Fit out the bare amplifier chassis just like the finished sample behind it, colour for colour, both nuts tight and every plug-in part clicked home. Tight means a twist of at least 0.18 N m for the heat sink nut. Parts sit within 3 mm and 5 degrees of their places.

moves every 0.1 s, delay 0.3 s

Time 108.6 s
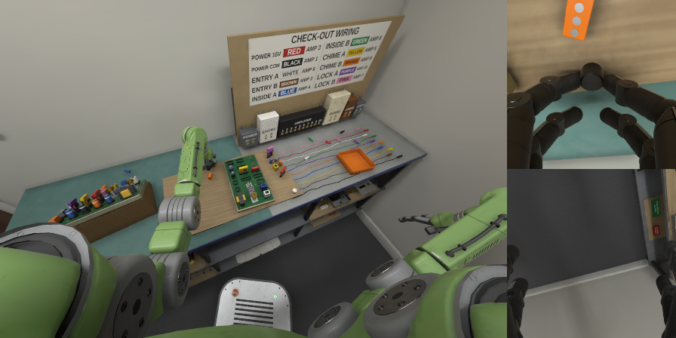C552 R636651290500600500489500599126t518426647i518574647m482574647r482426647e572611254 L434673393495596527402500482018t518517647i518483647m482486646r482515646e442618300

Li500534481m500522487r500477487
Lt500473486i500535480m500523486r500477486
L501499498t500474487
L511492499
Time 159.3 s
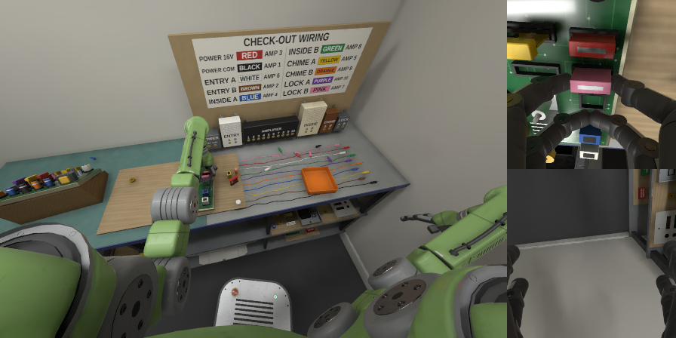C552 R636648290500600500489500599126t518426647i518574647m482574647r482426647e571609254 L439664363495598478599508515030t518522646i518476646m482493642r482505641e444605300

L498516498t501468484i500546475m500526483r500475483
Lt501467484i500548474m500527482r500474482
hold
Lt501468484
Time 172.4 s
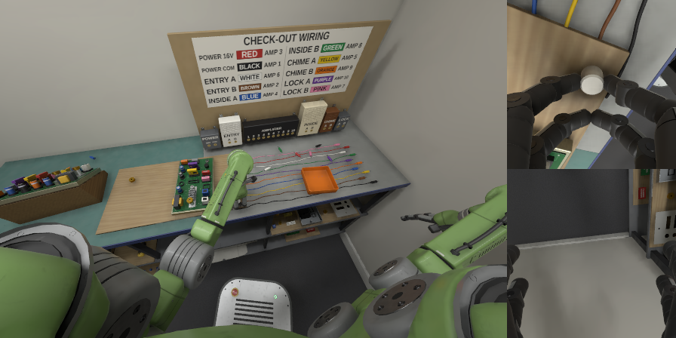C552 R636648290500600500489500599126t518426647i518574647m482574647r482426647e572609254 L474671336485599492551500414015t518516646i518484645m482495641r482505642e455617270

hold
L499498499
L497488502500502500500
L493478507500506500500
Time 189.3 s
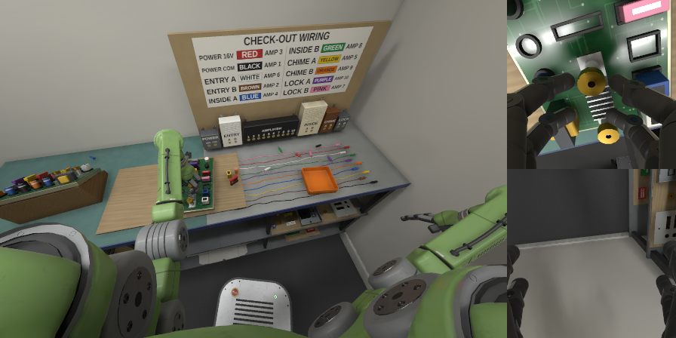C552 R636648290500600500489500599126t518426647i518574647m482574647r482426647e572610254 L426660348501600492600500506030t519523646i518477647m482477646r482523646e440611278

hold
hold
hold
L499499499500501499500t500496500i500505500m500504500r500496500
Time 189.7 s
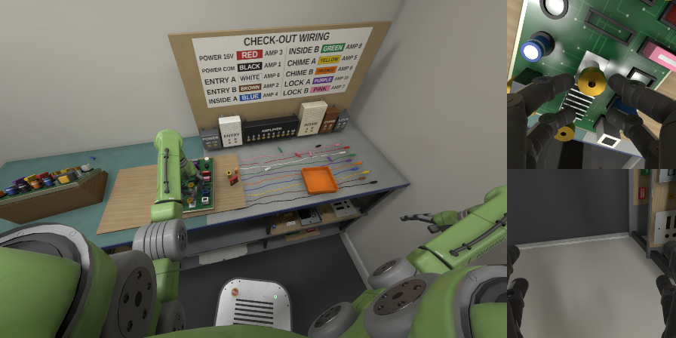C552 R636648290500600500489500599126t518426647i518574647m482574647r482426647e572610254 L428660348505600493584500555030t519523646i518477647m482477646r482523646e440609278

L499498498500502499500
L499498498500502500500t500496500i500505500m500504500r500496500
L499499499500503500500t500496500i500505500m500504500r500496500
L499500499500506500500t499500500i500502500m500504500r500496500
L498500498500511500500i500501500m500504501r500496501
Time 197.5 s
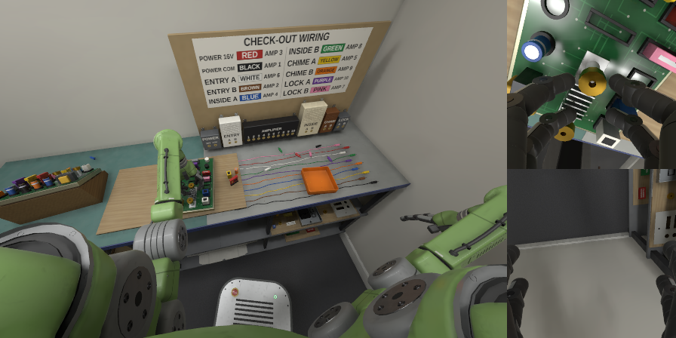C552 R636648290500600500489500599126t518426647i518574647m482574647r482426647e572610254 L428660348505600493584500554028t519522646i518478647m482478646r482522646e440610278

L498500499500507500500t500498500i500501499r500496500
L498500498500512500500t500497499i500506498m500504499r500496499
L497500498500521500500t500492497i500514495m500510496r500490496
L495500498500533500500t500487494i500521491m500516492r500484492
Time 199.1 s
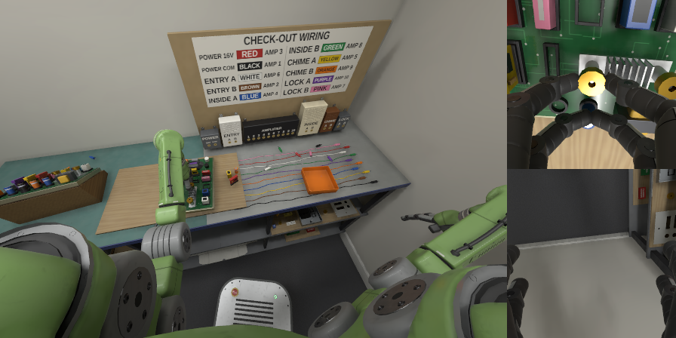C552 R636647290500600500489500599126t518426647i518574647m482574647r482426647e572609254 L421659352492600501497500400018t519517646i518483647m482494643r482506642e440619279

L505499504501557500500
L506500503500557500500
L507500502500557500500e499502502
L507500500500557500500e499499501
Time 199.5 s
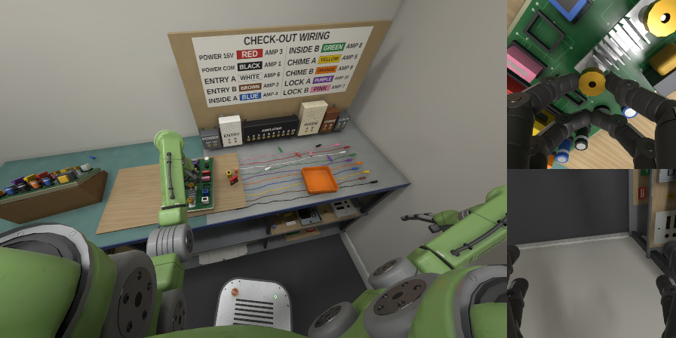C552 R636647290500600500489500599126t518426647i518574647m482574647r482426647e572609254 L423659355495600507422500438018t519517646i518483647m482494643r482506642e440624280

L507500498500557500500e499498500
L507500496500557500500
L506500495501557500500
L505500494501557500500
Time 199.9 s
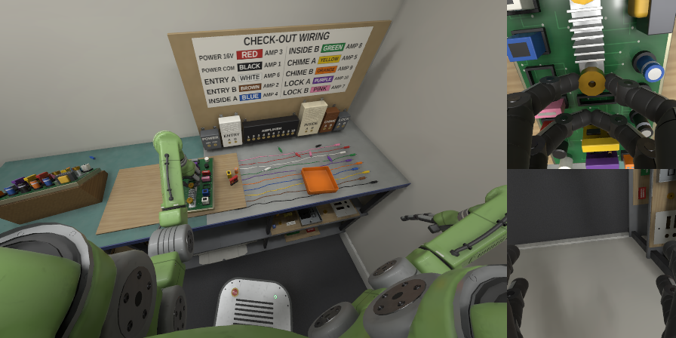C552 R636648290500600500489500599126t518426647i518574647m482574647r482426647e572610254 L426660356502600508402500519018t519517646i518483647m482494643r482506642e439625281

L504499492500557500500
L502500492500557500500
L500500491500557500500
L499499491500557500500
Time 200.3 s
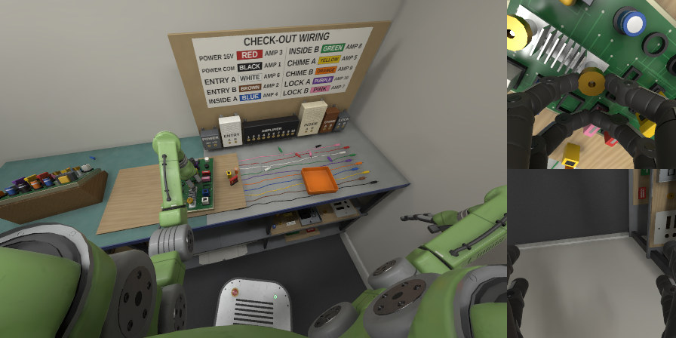C552 R636648290500600500489500599126t518426647i518574647m482574647r482426647e572610254 L429660354508600505452499588018t519517647i518483647m482494643r482506642e439626281

L497500491500557500500
L496500492500553500500
L497500495500533500500
L498500498500512500500
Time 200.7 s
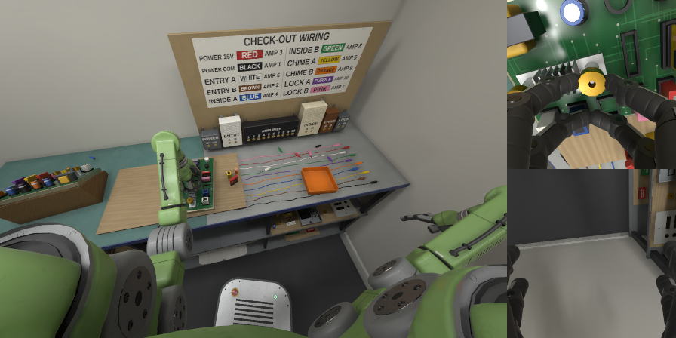C552 R636648290500600500489500599126t518426647i518574647m482574647r482426647e572610254 L430660350508600497536500593018t519517647i518483647m482494643r482506642e439622281

Lt499485494i501521491
hold
hold
hold
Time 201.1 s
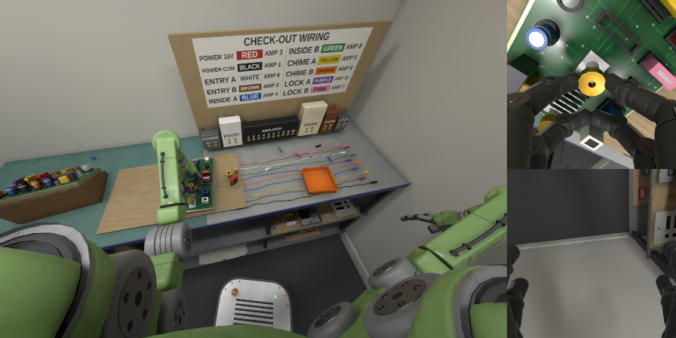C552 R636648290500600500489500599126t518426647i518574647m482574647r482426647e572610254 L429660349507600494570500571018t519517647i518483647m482494643r482506642e439621280

hold
hold
L499500499
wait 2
L499500499500499500500t500493497i500511496m500504498r500496498
L499500499500497500500t501500500i500501500m500501500r500499500
L500500499500494500500t500501500i500499500m500499500r500501500
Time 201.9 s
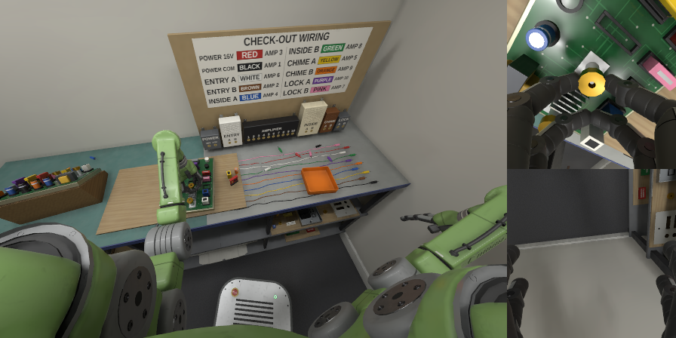C552 R636648290500600500489500599126t518426647i518574647m482574647r482426647e572610254 L429660349507600494570500572018t518517647i518483647m482494643r482506642e439621281

L500500500500490500500t500501500i500498500m500498500r500502500
L501500502500478500500t500501500i500498500m500498500r500502500
L502500504500464500500t500502500i500497500m500497500r500503500
L502499505500453499500t500505500i500496500m500490502r500510502
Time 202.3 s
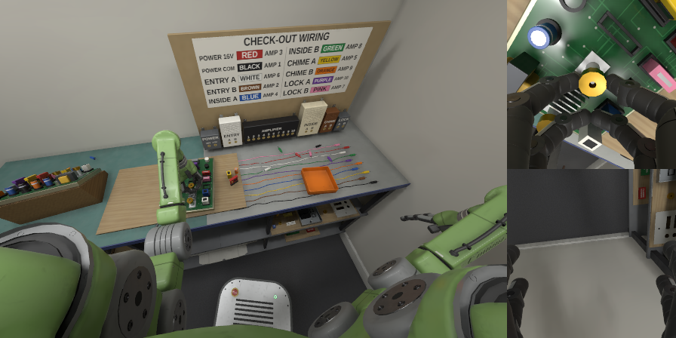C552 R636648290500600500489500599126t518426647i518574647m482574647r482426647e572610254 L429660349507600495565500576022t518519647i518482647m482493643r482507643e439621280

L501499506500447499500m500488503r500511503
L499499507500444500500t500501500m500489503r500511503
L498500507500443500500
L496500506500443500500m500496501r500504501
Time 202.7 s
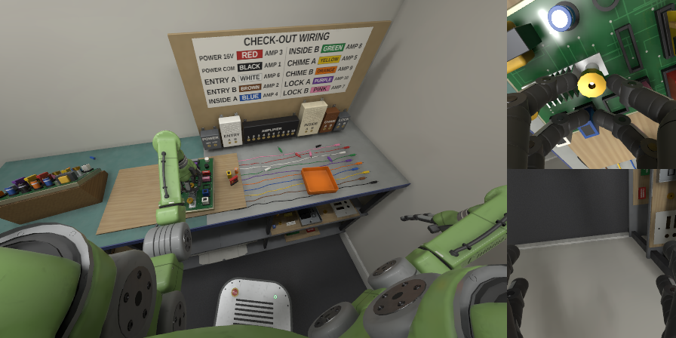C552 R636648290500600500489500599126t518426647i518574647m482574647r482426647e572610254 L430660351509600499511500599029t518523647i518478647m482487644r482513644e439619279

L494499506500444500500
L493499504500444500500
L492500502500443500500r500501500
L492500501500443500500
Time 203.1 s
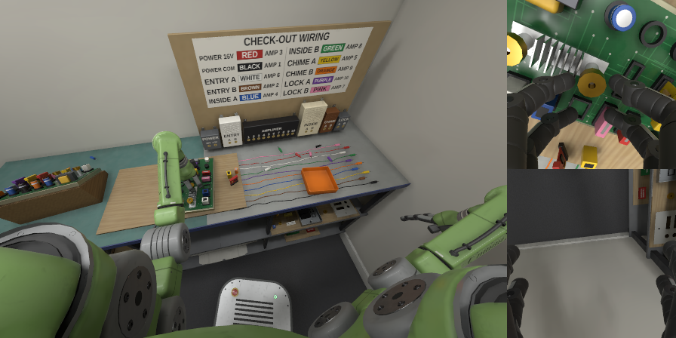C552 R636648290500600500489500599126t518426647i518574647m482574647r482426647e572610254 L429660355507600506431500573030t518523647i518477647m482478646r482522646e440616278

L492499499500443500500e501498499
L492499497500443500500e501501500
L492500496500443500500e501501500
L493499495500443500500e500500501
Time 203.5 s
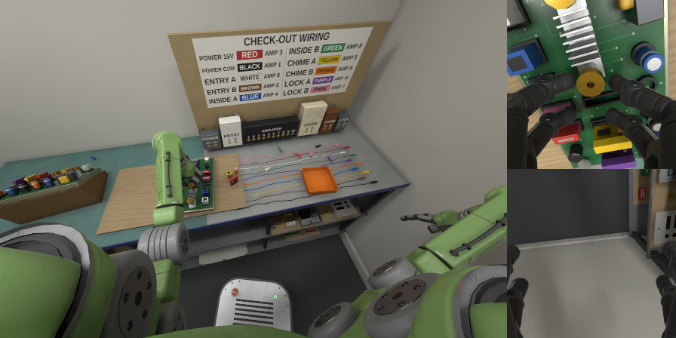C552 R636648290500600500489500599126t518426647i518574647m482574647r482426647e572610254 L425660356500600509400500494030t518523647i518477647m482477647r482523646e440614277

L494499493500443500500e500500502
L496500492500443500500e500498502
L497500491500443500500e500498502
L499500491500443500500e500498502
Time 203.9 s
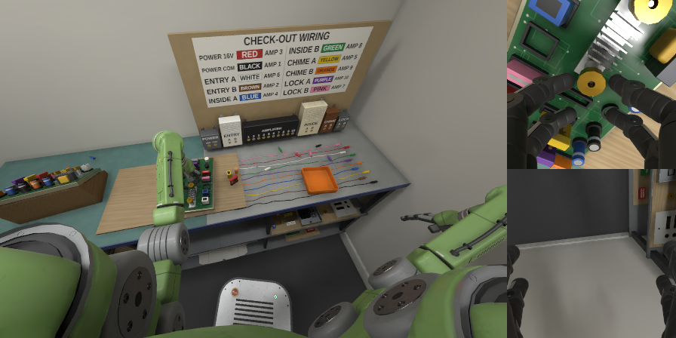C552 R636648290500600500489500599126t518426647i518574647m482574647r482426647e572609254 L422660355493600505440500420030t518523647i518477647m482477647r482523646e440614277

Re500501500 L501500491500443499500e499496502
Re500502500 L502499492500443499500e499495503
L503499492499443500500
Re499497500 L505499493499443500500e499498502
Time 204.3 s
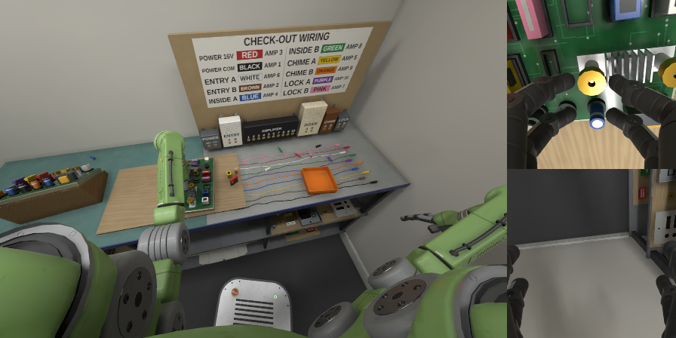C552 R636648290500600500489500599126t518426647i518574647m482574647r482426647e572610254 L421661351492600499522500402030t518523647i518477647m482477647r482523646e440613278

L507500495500443500500e499504502
L507500497500443500500e499501501
L507499498500443500500
L507500500500443500500e499495500
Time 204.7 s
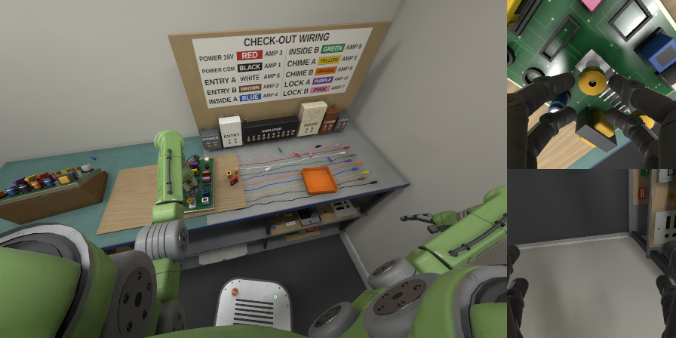C552 R636648290500600500489500599126t518426647i518574647m482574647r482426647e572609254 L423660348496600492589500454030t518523647i518477647m482477647r482523646e440612278

L507500501500447499500e499498500
L504499501500467499500
hold
L500500499500498500500
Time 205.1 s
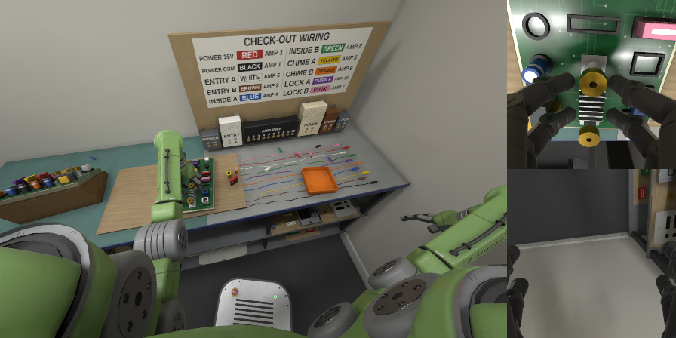C552 R636648290500600500489500599126t518426647i518574647m482574647r482426647e572609254 L427660348503600492593500537030t518523647i518477647m482477647r482523646e440609278

hold
L499500499
L499500499500501500500t500496500i500504500m500503500r500498500
L499499499500502500500t500494500i500506500m500505500r500495500
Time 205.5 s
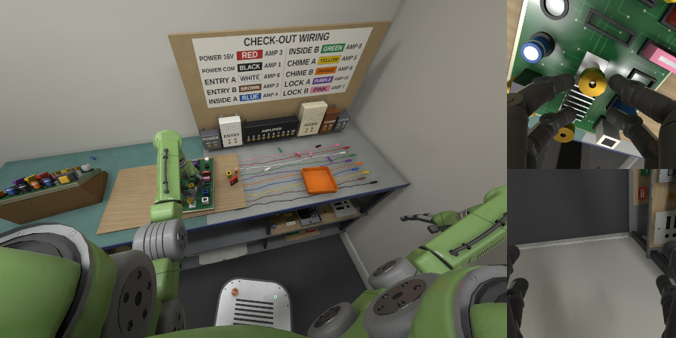C552 R636648290500600500489500599126t518426647i518574647m482574647r482426647e572609254 L428660348505600493583499555030t518523647i518477647m482477647r482523646e440609278

L500499499500502501500t500494500m500505500
L500499499500502501500t500499499i500506499m500505500r500495500
L499499498500503500500t500500499i500501499m500505500r500495500
L498499498500506500500t500495498i500506498m500503499r500497499
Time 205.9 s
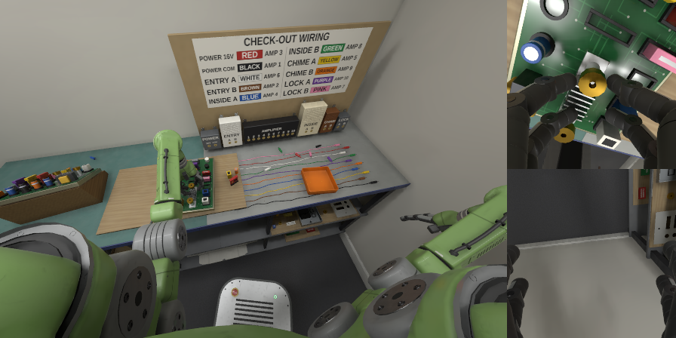C552 R636648290500600500489500599126t518426647i518574647m482574647r482426647e572609254 L428660348505600493585500553023t518520647i518480647m482480647r482520646e440609278

L498499498500511500500t500488496i500512495m500509496r500491496
L497499498500522500500t500483495i500519493m500515493r500485494
L495499498500533500500t500483494i500521492m500516493r500485494
L493499498500544500500i500521492
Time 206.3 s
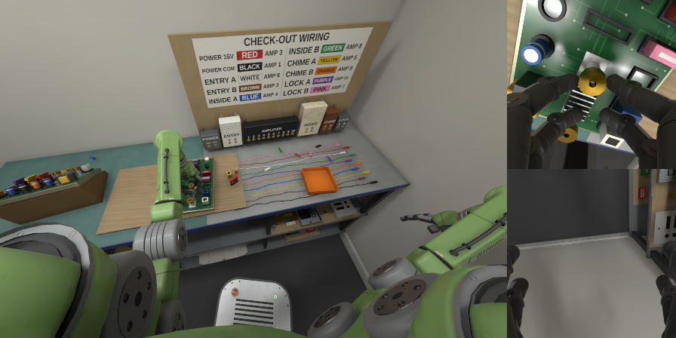C552 R636648290500600500489500599126t518426647i518574647m482574647r482426647e572609254 L428660348504600492588500547022t518519647i518481647m482486646r482515646e440610278

L491499499500553500500m500507497
L491499501500556500500
L491500503500557500500e500509501
L492500504500557500500e500506500
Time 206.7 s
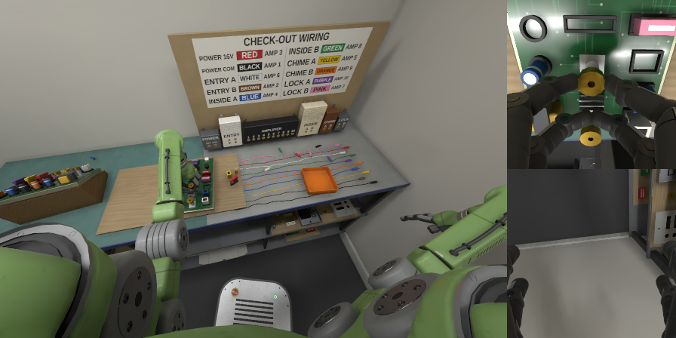C552 R636648290500600500489500599126t518426647i518574647m482574647r482426647e572609254 L425660348499600491600500493019t519517647i518482647m482495642r482506643e440613279

L494499505500557500500
L495500506500557500500
L497500507500557500500
L499499507500557500500
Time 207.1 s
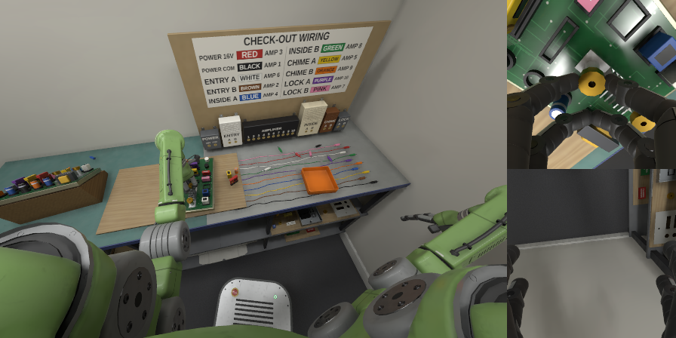C552 R636647290500600500489500599126t518426647i518574647m482574647r482426647e572609254 L422659349493600495559500419019t519517647i518482647m482494642r482506643e440616279

L501500507500557500500
L502500507500557500500
L504500506500557500500
L505500505500557500500e499504501
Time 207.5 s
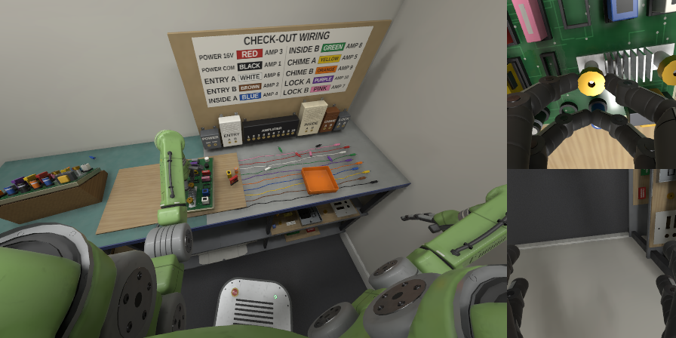C552 R636647290500600500489500599126t518426647i518574647m482574647r482426647e572609254 L421660353491600502476500403019t519517647i518482647m482494642r482506643e440622280

L506500503500557500500e499502500
L507499501500557500500e499501500
L508499500500557500500e499500501
L508500498500557500500e499498501
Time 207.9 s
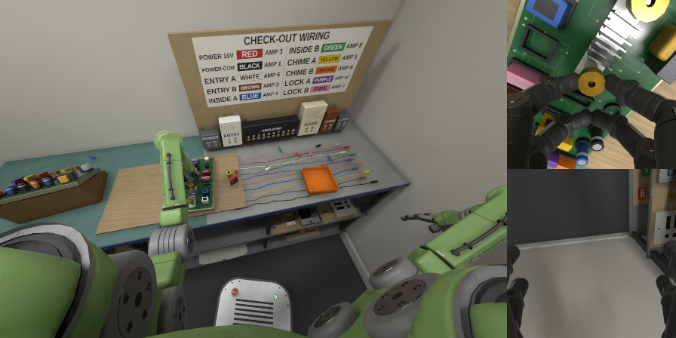C552 R636648290500600500489500599126t518426647i518574647m482574647r482426647e572609254 L424660356496600508410500456019t519517647i518482647m482494642r482506643e440625280

L507500496500557500500e499496501
L506500495500557500500
L505500493500557500500
L504500492500557500500
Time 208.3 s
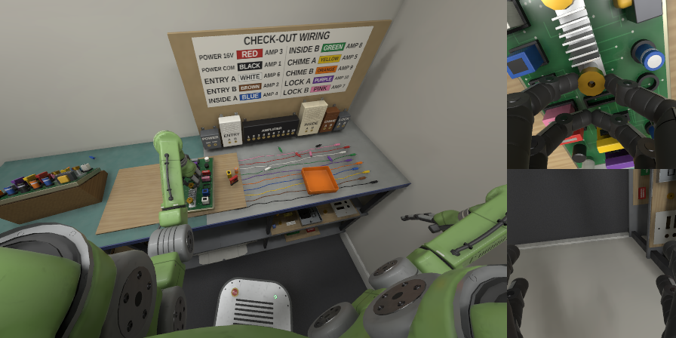C552 R636648290500600500489500599126t518426647i518574647m482574647r482426647e572609254 L427660356503600508409500541019t519517647i518482647m482494642r482506643e439624280

L502500491500557500500
L500500491500557500500
L499500491499557500500
L497500491499557500500
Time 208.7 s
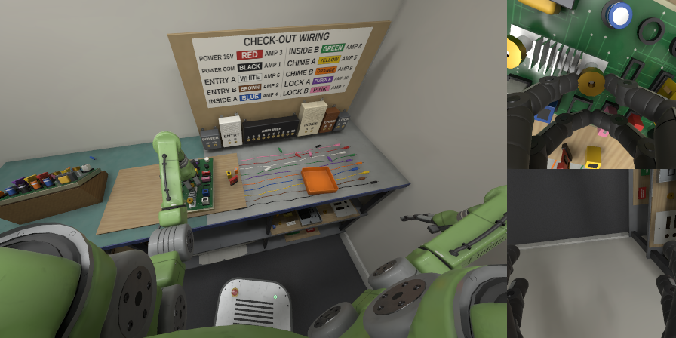C552 R636648290500600500489500599126t518426647i518574647m482574647r482426647e572609254 L430660353508600503472500596018t519517647i518482647m482494642r482506643e439625281

L496500492500553500500
L497499495500532500500
L498499498500511500500
hold
